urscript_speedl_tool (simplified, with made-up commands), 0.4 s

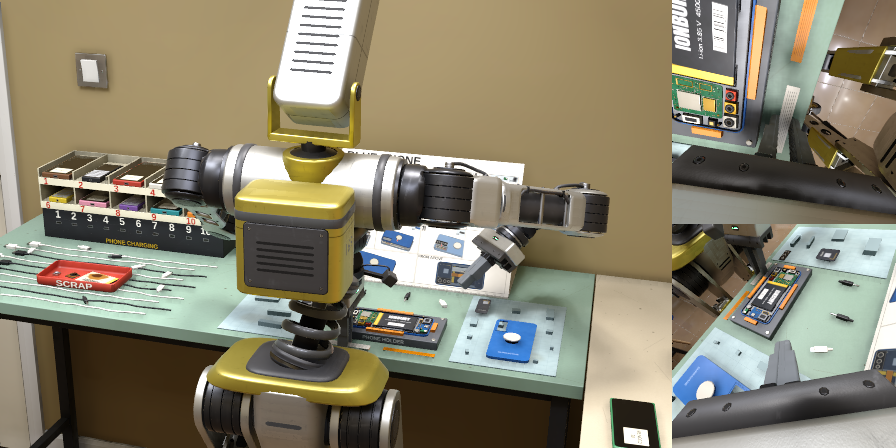R 276 793 1844, -71 64 -28, -37 0 93, 0. L 27 858 1703, 0 100 0, -29 0 -96, 15. Base. Camera 871, 0 34 94, 100 -1 0

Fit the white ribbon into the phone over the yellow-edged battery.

right: speedl(in_tool([0.000, 0.000, 0.000, 0.00, 0.00, 0.00]), a=5)
right: rq_move(255)
left: speedl(in_tool([0.025, -0.035, -0.087, 0.00, 0.00, 0.00]), a=5)
left: rq_move(232)
set_base([0.000, 0.000, 0.000])
